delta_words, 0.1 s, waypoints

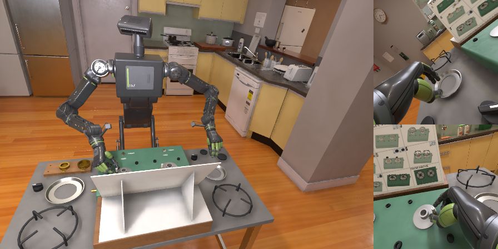R -260 707 742, 71 70 -9, -11 -1 -99, 11, tips 15 29 124, 15 65 125, 7 44 74, -10 40 66, -21 39 60. L 227 720 941, 12 90 -41, -24 43 87, 21, tips 15 -29 125, 23 -65 126, 6 -65 125, -10 -40 66, -21 -39 60. Camera 799, 5 50 87, 99 -11 0

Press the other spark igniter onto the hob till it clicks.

R right 1 up 1 tipaway 1 tipleft 13 open 1t500500500i500500500m500500499r500501500l500500500 L right 0 tipaway 0 close 1t500500500i500499500m500500500r500500500l501500499
